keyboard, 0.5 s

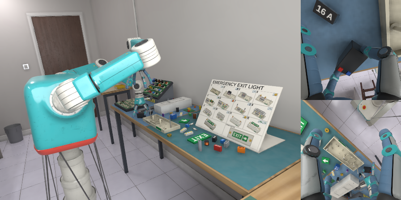R -80 180 1083, 0 100 0, -47 0 88, 126, tips 0 -73 123, 72 0 123, 0 72 123, -72 0 123. L -120 454 1416, -1 100 0, 82 1 -57, 53, tips 0 33 123, 93 0 111, 0 -34 123, -93 0 112. Base. Camera 486, -3 25 97, 99 11 0

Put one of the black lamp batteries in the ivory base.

L> a3 r19 s7 q2 x16 thumb 0 -10 -7 index -9 0 6 middle 0 10 -11 ring 9 0 6
